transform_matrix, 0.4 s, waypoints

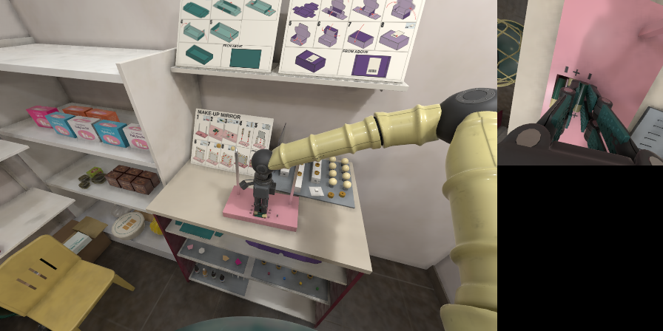R 650 -19 48, 1 0 -100, 98 -19 1, 14. Base. Camera 136 4 677, 78 4 -63, 5 -100 0
matrix: 0.186 0.983 0.007 0.650 0.983 -0.186 0.002 -0.019 0.003 0.007 -1.000 0.048; gripper: 0.014
base: 0.000 0.000 0.000

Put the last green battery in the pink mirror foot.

matrix: 0.186 0.982 0.006 0.650 0.982 -0.186 0.003 -0.020 0.004 0.005 -1.000 0.048; gripper: 0.029
